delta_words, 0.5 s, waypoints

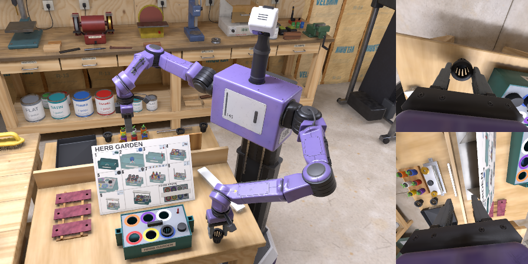R -267 841 1192, 1 100 0, 25 0 -97, 44. L 122 1090 836, 0 100 0, -97 0 -24, 49. Base. Camera 1152, 2 59 81, 100 -4 0

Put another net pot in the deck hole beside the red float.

R right 0 L left 107 up 102 away 36 tipaway 0 close 3 B500500500
